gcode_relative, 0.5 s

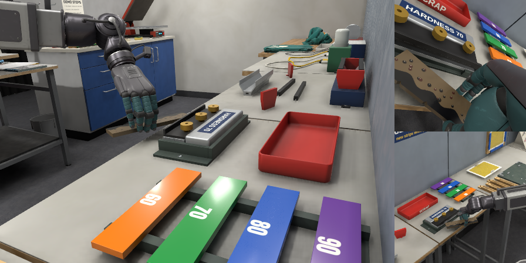R 602 73 34, 0 0 -100, 53 -85 0, 40, tips 17 21 122, 21 76 123, 4 75 123, -12 75 119, -28 72 107. Base. Camera 686 -621 262, 5 94 -35, 100 -7 -4

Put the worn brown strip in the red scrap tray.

G91 G1 X46.8 Y-20.5 Z48.4 A-0.1 B0.0 C4.3 S25.3
M100 (thumb) -1.5 -0.9 0.0
